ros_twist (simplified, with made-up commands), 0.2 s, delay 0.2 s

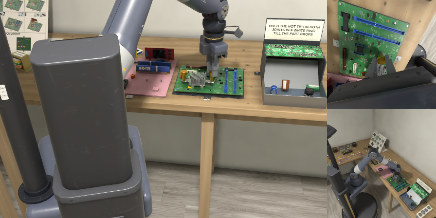R 378 -396 868, 0 0 -100, -98 -21 0, 23. Base. Camera -712 -55 1469, 82 -12 -55, -17 -98 -3

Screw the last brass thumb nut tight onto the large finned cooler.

twist: {linear: {x: 0.003, y: -0.001, z: -0.001}, angular: {x: 0.00, y: 0.00, z: -2.17}}
gripper: {position: 0.012}
cmd_vel: {linear: {x: 0.000, y: 0.000}, angular: {z: 0.00}}
